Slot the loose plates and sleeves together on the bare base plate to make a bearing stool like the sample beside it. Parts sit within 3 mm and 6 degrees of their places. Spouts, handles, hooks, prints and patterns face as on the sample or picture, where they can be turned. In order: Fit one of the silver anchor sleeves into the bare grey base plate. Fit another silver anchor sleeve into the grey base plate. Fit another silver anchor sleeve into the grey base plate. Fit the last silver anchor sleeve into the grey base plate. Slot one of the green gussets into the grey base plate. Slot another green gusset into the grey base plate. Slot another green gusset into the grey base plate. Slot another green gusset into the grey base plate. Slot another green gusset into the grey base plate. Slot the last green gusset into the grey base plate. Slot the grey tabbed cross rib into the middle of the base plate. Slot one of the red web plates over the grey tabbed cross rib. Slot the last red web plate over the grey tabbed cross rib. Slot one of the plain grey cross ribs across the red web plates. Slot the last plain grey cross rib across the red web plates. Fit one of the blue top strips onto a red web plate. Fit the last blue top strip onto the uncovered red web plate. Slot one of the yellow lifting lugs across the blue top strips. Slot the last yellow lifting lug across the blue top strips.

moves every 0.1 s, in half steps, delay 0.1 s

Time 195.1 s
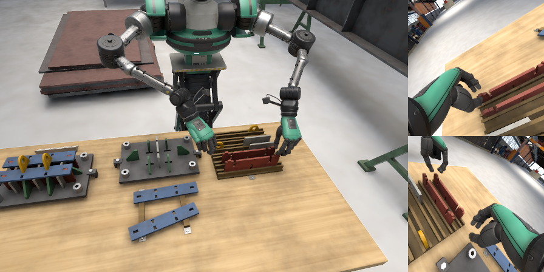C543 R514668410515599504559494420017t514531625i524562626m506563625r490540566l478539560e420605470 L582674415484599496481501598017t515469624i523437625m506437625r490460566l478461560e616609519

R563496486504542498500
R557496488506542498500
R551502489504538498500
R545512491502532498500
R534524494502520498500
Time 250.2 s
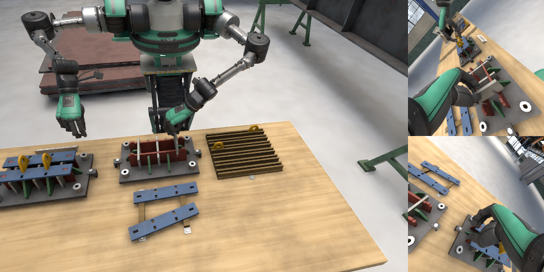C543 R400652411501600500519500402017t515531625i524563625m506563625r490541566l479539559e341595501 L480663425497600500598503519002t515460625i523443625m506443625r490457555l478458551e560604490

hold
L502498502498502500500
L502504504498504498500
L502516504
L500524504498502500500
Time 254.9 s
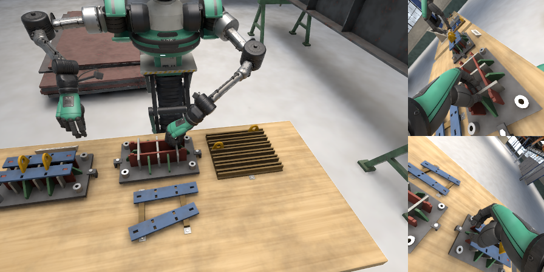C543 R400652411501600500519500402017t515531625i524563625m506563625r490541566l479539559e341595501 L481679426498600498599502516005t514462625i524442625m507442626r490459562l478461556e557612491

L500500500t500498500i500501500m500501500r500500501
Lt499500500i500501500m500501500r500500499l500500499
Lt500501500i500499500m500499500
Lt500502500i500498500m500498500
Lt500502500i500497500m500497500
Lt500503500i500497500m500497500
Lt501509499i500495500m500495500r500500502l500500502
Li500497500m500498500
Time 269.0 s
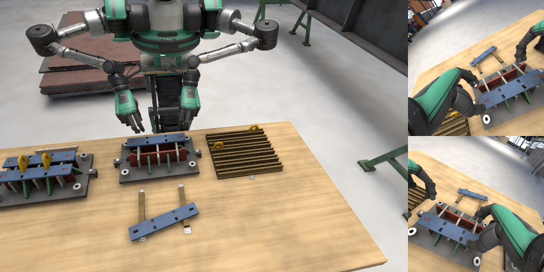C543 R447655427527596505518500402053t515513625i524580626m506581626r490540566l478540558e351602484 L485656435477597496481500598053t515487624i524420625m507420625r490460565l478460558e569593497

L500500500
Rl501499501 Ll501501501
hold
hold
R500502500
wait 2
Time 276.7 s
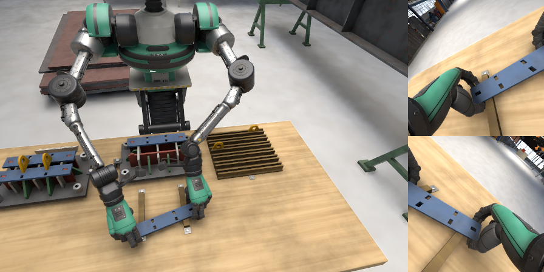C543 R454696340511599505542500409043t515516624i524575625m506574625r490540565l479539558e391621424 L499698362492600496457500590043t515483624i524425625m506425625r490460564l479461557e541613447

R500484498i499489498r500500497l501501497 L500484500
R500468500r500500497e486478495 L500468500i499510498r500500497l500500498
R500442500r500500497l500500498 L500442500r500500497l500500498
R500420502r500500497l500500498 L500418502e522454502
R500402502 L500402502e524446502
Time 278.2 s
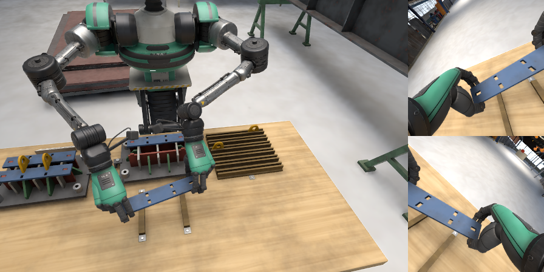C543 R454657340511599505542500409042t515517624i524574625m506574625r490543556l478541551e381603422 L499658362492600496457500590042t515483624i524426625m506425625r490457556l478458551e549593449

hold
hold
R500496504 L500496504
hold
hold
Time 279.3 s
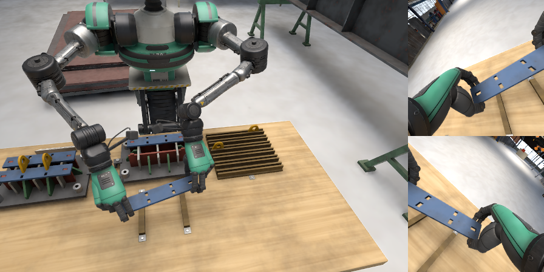C543 R452658343510599506542501409042t515517624i524574625m506574625r490543556l478541551e376603428 L497659365491600497457499590042t515483624i523426625m506425625r490457555l478458550e545593455

B450477500
B446474500
B444474500
B446474500
B449476500
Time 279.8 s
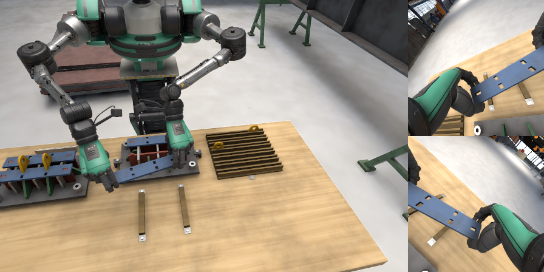C543 R436657365511599505542500409042t515517624i524574625m506574625r490543556l478541551e362603447 L481658387492600496457500590042t515483624i523426625m506425625r490457555l478458550e531593474

B455479500
B462483500
B473487500
B484492500
hold
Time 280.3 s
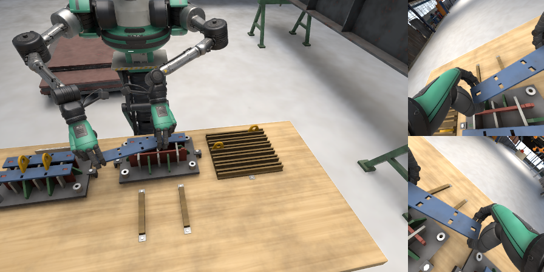C543 R421656386511599505542500409042t515517624i524574625m506574625r490543556l478541551e348603468 L466657408492600495457501590042t515483624i523426625m506425625r490457555l478458550e516593495

hold
hold
hold
hold
hold
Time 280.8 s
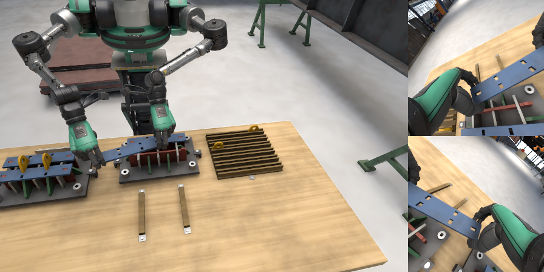C543 R422657385510599505542501409042t515517624i524574625m506574625r490543556l478541551e348603467 L467659406491600496457500590042t515483624i523426625m506425625r490457555l478458550e517593494

hold
hold
hold
R507504509500502500500 L510504505500502500500
R515510521500506500500 L519510511500506500500
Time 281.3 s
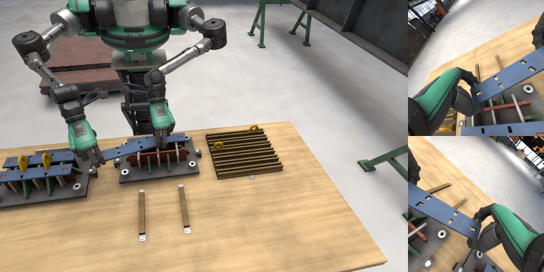C543 R421657385511599505542500409042t515517624i524574625m506574625r490543556l478541551e347603468 L466658407492600496457500590042t515483624i523426625m506425625r490457555l478458550e516593495

R527522540500512500500 L537522521500512500500
R540532553500516500500 L550532526500516502500
R554542566500520502500 L566544531500520502500
R559548570500522502500 L572548531500522502500e557512550
R558544566500520500500 L566546531500522500500
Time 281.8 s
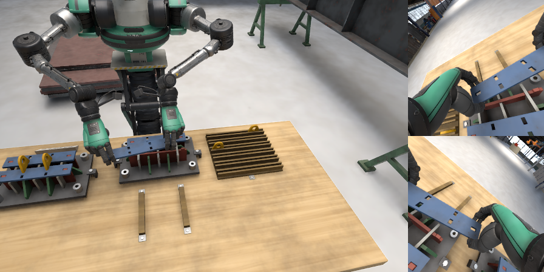C543 R428664395511599504532501405042t515517624i524574625m506574625r490543556l478541551e347605468 L476665412491600497467500594042t515483624i524426625m506425625r490457555l478458550e526596501

R546538557500518500500 L554536526500518500500
R533526542500512500500 L537526521500512500500
R520516527500508500500 L523516514502508500500
R509506513 L510506507
L504500502500502500500
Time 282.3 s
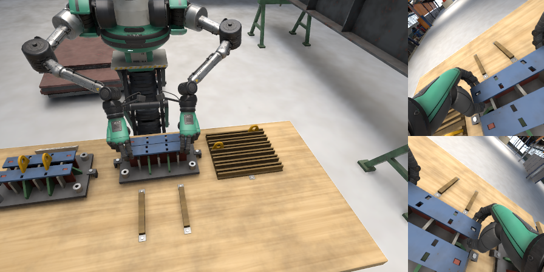C543 R439673408510599502518500402042t515517624i524574625m506574625r490543556l478541551e353610468 L489674418490599499481499598042t515483624i523426625m506425625r490457555l478458550e534598510

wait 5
R498498500
hold
hold
hold
R498502504 L498500502
R496506504e496496500 L498504502
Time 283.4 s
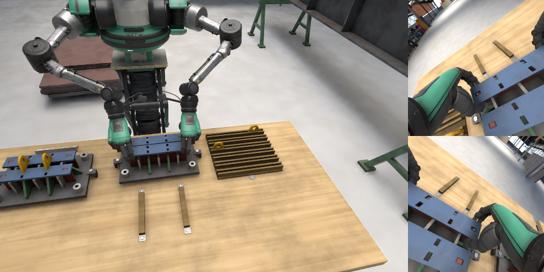C543 R439674408510599503518501402042t515517624i524574625m506574625r490543556l478541551e353610468 L489675418490599499481499598042t515483624i523426625m506426625r490457555l478458550e534598510

R496508506498502498500 L498508504498500500500
R498504504 L498506504
hold
R500498502
L500498502
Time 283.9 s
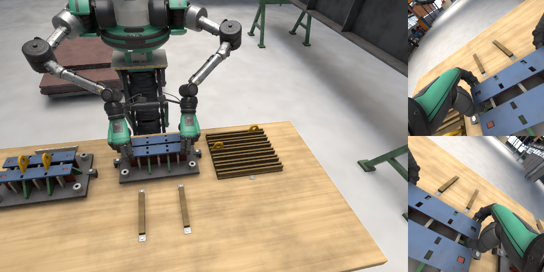C543 R439675409511599502517500402042t515517624i524574625m506574625r490543556l478541551e352610468 L488676418490599498481500598042t515483624i524426625m506425625r490457555l478458550e534600510

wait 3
R500500502 L500498502
R500504502 L500504502
R500508502 L500508504
R500510502 L500510502
R500510502 L500508502
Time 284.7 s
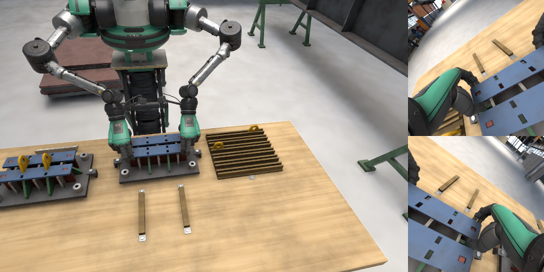C543 R439677409511599502517500402042t515517624i524574625m506574625r490543556l478541551e352611468 L489678418490599498481500598042t515483624i524426625m506426625r490457555l478458550e534600510

hold
R498500500 L500500502
Rt503519496i500490498m499490497
hold
L500500500500500498500
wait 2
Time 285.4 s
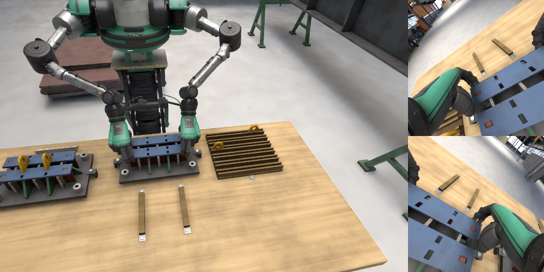C543 R439678409511599502518500402042t515517624i525574625m506574625r490543556l478541551e352612468 L489679418491600498481500598042t515483624i524426625m506426625r490457555l478458550e534601510

R500500502t501511499i500495499m499495499 L500500502t501489499i500505499m500506498
R500498502t500501500i500499500m500499500 L500498502t500499500i500501500m500501500
Rt500499500i500501500m500501500 Lt500501500i500499500m500499500
Rt500499500i500502500m500502500 Lt500501500i500498500m500498500
Rt500498500i500502500m500502500 Lt500502500i500498500m500498500
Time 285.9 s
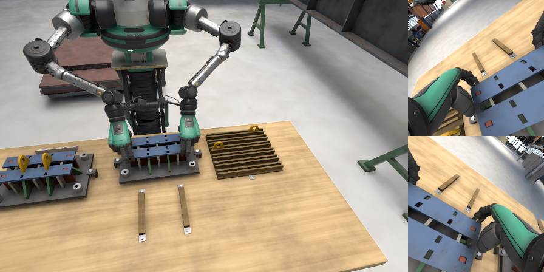C543 R439678409511599502517500402046t515515624i525576625m506576625r490543556l478541551e352612468 L489679418491600498481500598046t515485624i524424625m507424626r490457555l478458550e534601510

Rt500498500i500502500m500502500 Lt500502500i500498500m500498500
Rt500496500i500502500m500502500 Lt500503500i500497500m500497500
R500496500i500502500 L500496500t500501500m500497500r500501502l500501501
R500482500t500496500 L500482500r500502502l500502502
R500462500 L500462500r500502502l500501503e506478504
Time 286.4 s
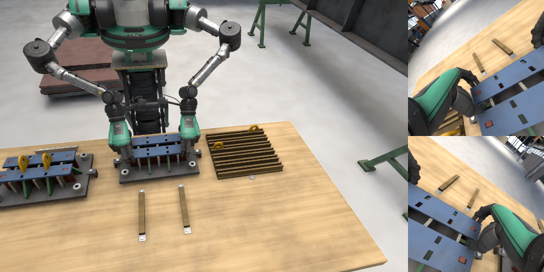C543 R439678409511599502517500402051t515512624i525579625m506579625r490543556l478541551e352612468 L489679419491600498481500598052t515487624i524420625m507420626r490458557l478459551e534601510

R500434502t500499500 L500434500r500502503l500501503e509466509
R500412502t500502500i499501500m500501500r500499502l500499502 L498414502r500501506l501500502e511460511
R500406500r500498506l500498505 L498406502l501501505e511462513
R500416500t500502500i499501500r500499504l500499504 L500416502r500500503e507468509
R500444500r500497504 L500446500r500500502l500500504e505478508
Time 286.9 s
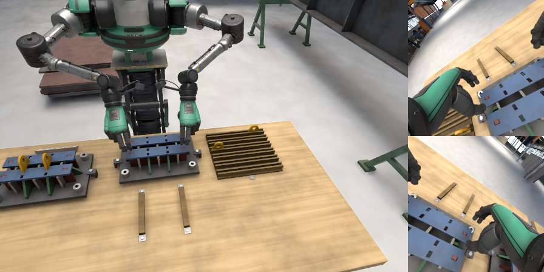C543 R439657409512599501517499402052t515512624i524580625m506580625r490541560l478540555e350603467 L489658419491600497481501598052t515487624i524420625m507420626r490460563l479461557e537592513

Rt500501500r500498504l500500502 Lr500500502l500500502
R502496500500498500500
L500502500r500500502
Rr500500502l501500502
R500500500
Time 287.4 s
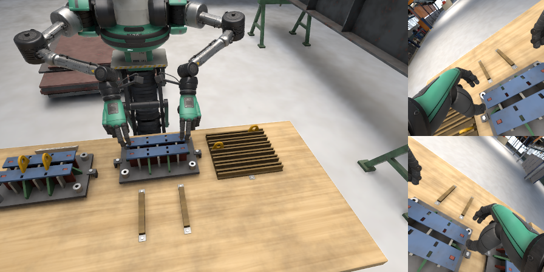C543 R439655409511599502518500402052t515513624i524580625m506580625r490539564l478540557e350602467 L488656419491600498481500598052t515487624i524420625m507420626r490460566l479461559e537591513

R496498500r500501501 L502500502t500497500i500503500m500503500
R482498501500500502500r500501501l500500501 L517504511t500491500i500508500m500509500
R462496501500500504500 L537508523t500488500i500512500m500513500
R436494504500500506500l500499501 L562514536498500498500t500489500i500512500m500513500
R415492506500500506500 L581518550498500496500t500490500i500505500m500506500
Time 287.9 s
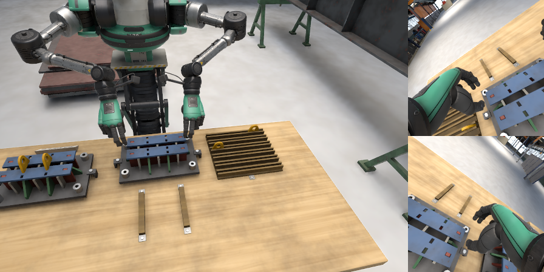C543 R432654409509600501518500402052t515513624i524580625m506580625r490540566l479539559e344601469 L495657422491600497481501598029t515476624i524432626m507432626r490460566l479461559e540592518

R401490507499500508500 L594522559t500497500i500505500m500505500
R397490507499500510500e427484535 L598520561500500496500t500496500
R401492505499500510500e435482536 L600522559500500496500t500498499m500503499r500500499e533502580
R412494504499500510500 L598522559500500496500t501491498i499505499m499505498r500499498l500500498
R436494504 L598520559498500496500t500499500i500501500m500501500r500499500l501500500
